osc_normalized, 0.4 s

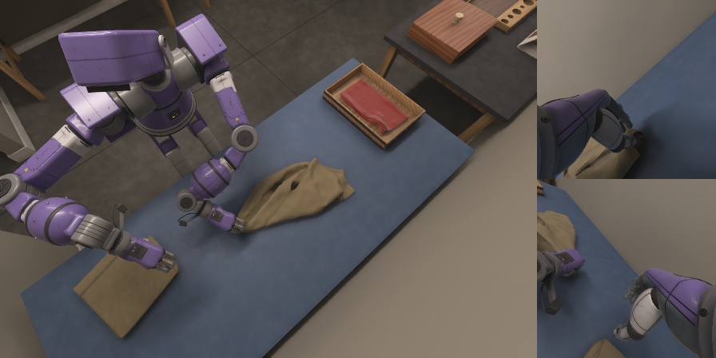R 478 -309 223, 1 0 -100, 91 42 1, 50, tips 15 14 124, 21 80 125, 4 80 125, -13 80 122. L 514 -79 53, 26 32 -91, -89 -27 -36, 13, tips 16 -32 125, 21 -60 125, 4 -60 125, -13 -60 122. Base. Camera 779 -103 1059, -31 23 -92, 64 77 -3

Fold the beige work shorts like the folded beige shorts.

[0.000, 0.000, 0.000, 0.000, 0.000, 0.000, -0.05, 0.000, 0.000, 0.000, 0.000, 0.000, 0.000, 0.000, 0.000, 0.000, 0.000, 0.000, 0.000, 0.000, -0.014, 0.009, -0.016, 0.023, -0.020, 0.48, -0.007, 0.011, -0.003, 0.004, -0.030, -0.001, 0.001, -0.035, 0.000, 0.000, -0.040, 0.000, 0.000, 0.000, 0.000]
